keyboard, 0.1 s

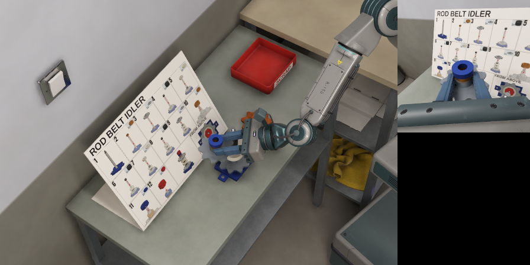R -31 1426 1020, -93 36 12, 13 0 99, 33. Camera 1621, -5 80 60, 100 6 0

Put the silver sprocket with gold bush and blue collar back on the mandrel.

> d10 r7 w14 e1 x11
